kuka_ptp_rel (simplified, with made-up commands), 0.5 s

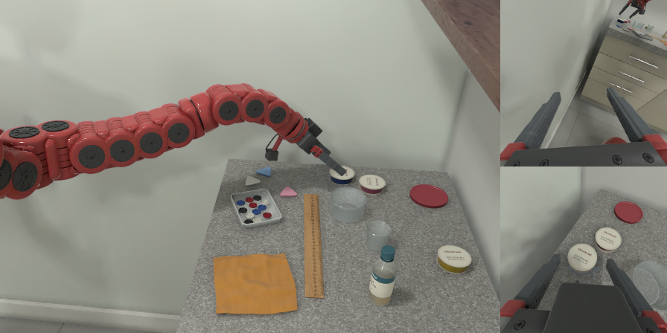R joints -10 28 22 5 0 -20 7, 793 -519 60, 55 -45 -70, -64 -77 0, 80. L joints 52 5 23 30 -61 32 -33, 460 255 7, 55 -71 -44, -63 -70 34, 80. Torso joints 588. Camera -159 -925 696, 69 48 -54, 56 -83 0

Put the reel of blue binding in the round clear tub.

R: PTP_REL {A1 11.96, A2 1.41, A3 -7.85, A4 -3.42, A5 -7.26, A6 3.45, A7 5.67}
L: PTP_REL {A1 0.09, A2 0.00, A3 -0.01, A4 0.00, A5 0.05, A6 0.02, A7 -0.04}
